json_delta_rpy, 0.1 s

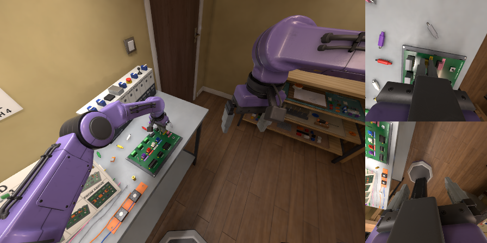R 382 -186 1241, 0 0 -100, 0 -100 0, 94. L 659 88 905, 12 -7 -99, -55 -84 0, 9. Base. Camera 130 -4 1544, 68 -3 -74, -5 -100 0

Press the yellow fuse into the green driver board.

{"left": {"grip": 0.20}}
